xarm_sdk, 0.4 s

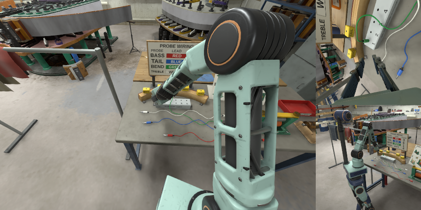R 514 379 139, 46 40 -79, -42 -69 -60, 32. Base. Camera -6 162 710, 62 24 -74, 35 -94 0
arm.set_servo_cartesian([514.3, 379.3, 139.0, -142.9, -8.7, -37.7])
arm.set_gripper_position(195)
base.move(0.0, 0.0, 0.0)

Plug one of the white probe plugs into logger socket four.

arm.set_servo_cartesian([496.1, 375.5, 115.8, -144.7, 15.9, -46.9])
base.move(0.0, -0.1, 0.0)
